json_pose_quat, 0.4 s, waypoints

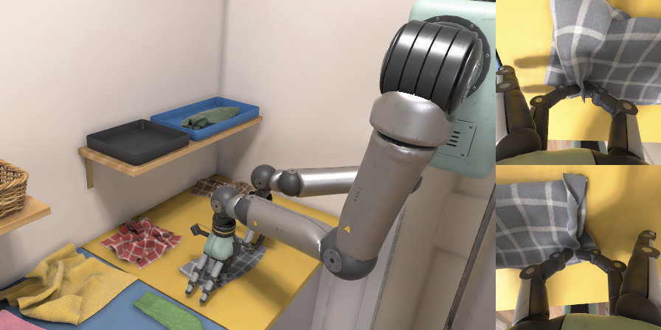R 475 -67 818, 3 -1 -100, -6 -100 0, 3, tips 0 -17 141, 23 93 137, 0 4 138, -23 98 133. L 479 109 817, 4 0 -100, -1 -100 0, 4, tips 0 18 141, 23 -95 136, 0 -4 138, -23 -95 136. Base. Camera -24 854 1549, 47 -79 -41, -84 -54 8
{"right": {"position": [0.475, -0.067, 0.818], "rotation": [0.003, 0.999, -0.031, 0.016], "gripper": 0.003, "thumb": [0.000, -0.017, 0.141], "index": [0.023, 0.093, 0.137], "middle": [0.000, 0.004, 0.138], "ring": [-0.023, 0.098, 0.133]}, "left": {"position": [0.479, 0.109, 0.817], "rotation": [0.000, 1.000, -0.007, 0.018], "gripper": 0.004, "thumb": [0.000, 0.018, 0.141], "index": [0.023, -0.095, 0.136], "middle": [0.000, -0.004, 0.138], "ring": [-0.023, -0.095, 0.136]}, "base": [0.000, 0.000, 0.000]}

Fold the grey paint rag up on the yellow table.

{"right": {"position": [0.474, -0.072, 0.818], "gripper": 0.042, "thumb": [0.000, -0.032, 0.145], "index": [0.023, 0.099, 0.132], "middle": [0.000, 0.028, 0.146], "ring": [-0.023, 0.103, 0.129]}, "left": {"position": [0.479, 0.114, 0.818], "rotation": [0.000, 1.000, -0.006, 0.018], "gripper": 0.005, "thumb": [0.000, 0.015, 0.143], "index": [0.023, -0.087, 0.141], "middle": [0.000, -0.009, 0.143], "ring": [-0.023, -0.087, 0.141]}}
